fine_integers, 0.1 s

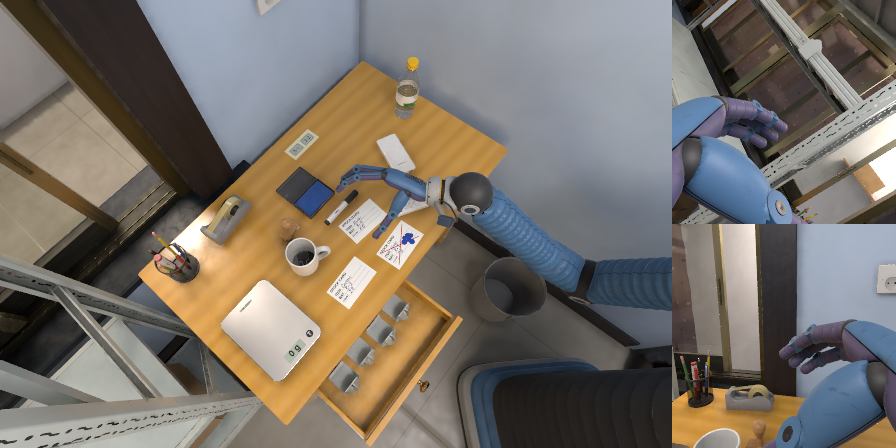R 651 -535 1009, 80 25 -55, 52 -74 42, 115, tips 15 -23 140, 23 107 142, 6 107 142, -11 108 137. L 722 55 1136, 36 -92 17, -93 -36 4, 116, tips 15 27 139, 23 -111 142, 6 -111 142, -11 -111 137. Camera 698 -185 1788, 1 -38 -92, -100 8 -4
65099,-53506,100914,24432,10857,14308,11527,1503,-2345,13986,2304,10690,14237,603,10674,14212,-1053,10764,13745,72228,5514,113613,13382,-8721,15498,11620,1505,2676,13883,2307,-11092,14216,604,-11079,14211,-1056,-11149,13747

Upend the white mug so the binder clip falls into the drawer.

68824,-50373,98584,24290,11370,12111,11487,1513,-2325,13979,2300,10679,14249,605,10737,14212,-1056,10748,13747,72229,5531,113612,13366,-8723,15506,11620,1505,2676,13883,2307,-11092,14216,604,-11079,14211,-1056,-11148,13747
